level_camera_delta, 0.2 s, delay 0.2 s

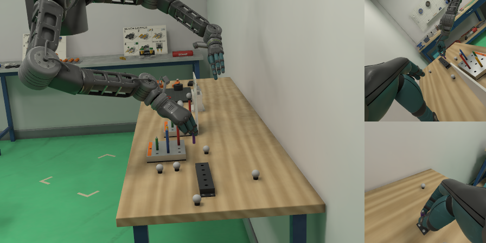R 8 461 1531, 41 86 30, 59 0 -81, 0, tips 15 36 124, 16 56 125, 6 44 64, -10 42 56. L 119 342 1937, 8 93 -35, 3 34 94, 96, tips 15 12 123, 21 -106 124, 4 -106 125, -13 -107 122. Camera 585, -2 27 96, 100 6 0

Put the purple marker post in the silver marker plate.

R457489594501489500500t501511497i502490496m500501499r500500500 L500500500
